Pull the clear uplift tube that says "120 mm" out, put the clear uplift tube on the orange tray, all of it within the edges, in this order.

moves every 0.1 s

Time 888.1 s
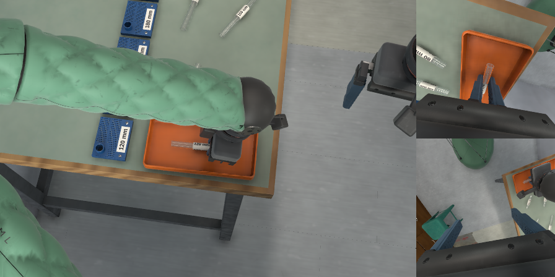C570 R563655317500600500404500527110e681618276 L501720326477597503488500401013e410599303

hold
hold
L500497499500500500506
L500491499
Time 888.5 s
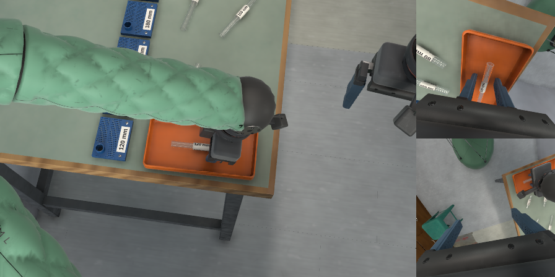C570 R563655317500600500404500527110e681618276 L501720327477597503488500401038e409598302

L501482499501500500512
L501470498
L501460498500500500510e492492485
L500456499e491492484
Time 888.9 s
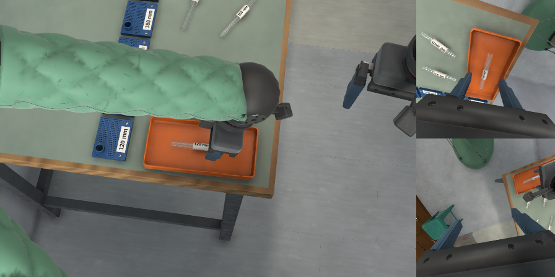C570 R563655317500600500404500527110e681618276 L501706326477597503488501401060e406595296

L500458499e494492485
L501465499e497493489
L501476499e500496495
L501486499
